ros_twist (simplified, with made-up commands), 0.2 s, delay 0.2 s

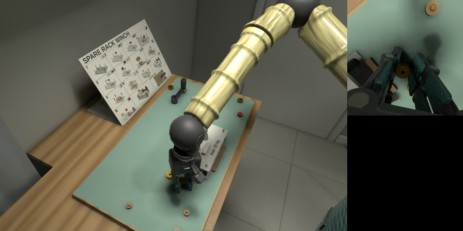R 549 124 39, 0 0 -100, 55 84 0, 24. Camera 308 439 701, 49 -54 -69, -73 -69 2

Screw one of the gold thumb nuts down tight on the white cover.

twist: {linear: {x: 0.000, y: -0.001, z: 0.051}, angular: {x: 0.00, y: 0.00, z: 0.00}}
gripper: {position: 0.012}
